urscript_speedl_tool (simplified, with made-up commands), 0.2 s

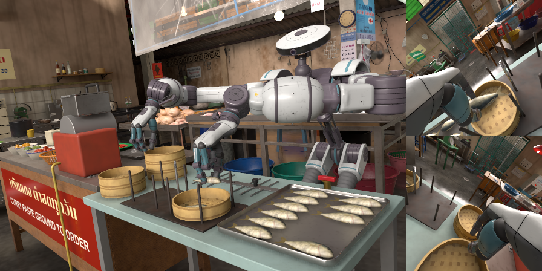R -258 229 1328, 1 100 0, -71 1 -71, 18, tips 22 38 153, 30 77 154, 6 77 154. L -8 271 938, -5 99 -15, 71 14 69, 16, tips 21 -33 153, 23 -83 154, 9 -56 78. Base. Camera 379, -2 15 99, 99 11 0

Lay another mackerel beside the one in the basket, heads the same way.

right: speedl(in_tool([0.000, 0.000, 0.000, 0.00, 0.00, 0.00]), a=5)
right: rq_move(215)
right: set_thumb([0.000, 0.000, 0.000])
right: set_index([0.000, 0.000, 0.000])
right: set_middle([0.000, 0.000, 0.000])
left: speedl(in_tool([0.011, 0.011, 0.081, 0.04, -0.02, 0.00]), a=5)
left: rq_move(254)
left: set_thumb([0.000, 0.000, 0.000])
left: set_index([0.000, 0.000, 0.000])
left: set_middle([0.000, 0.000, 0.000])
set_base([0.000, 0.000, 0.00])
